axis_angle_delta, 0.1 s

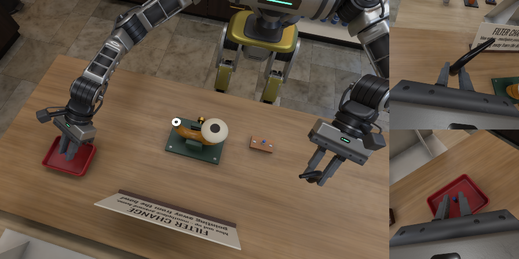R 656 -483 40, 66 -29 -69, -40 -92 0, 22. L 572 164 158, 71 -18 -68, -24 -97 0, 22. Camera 763 -70 679, -40 -11 -91, -27 96 1

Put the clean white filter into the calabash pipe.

right position: 0.0 0.0 0.0
left position: 0.0 0.0 0.0; gripper: 0.0
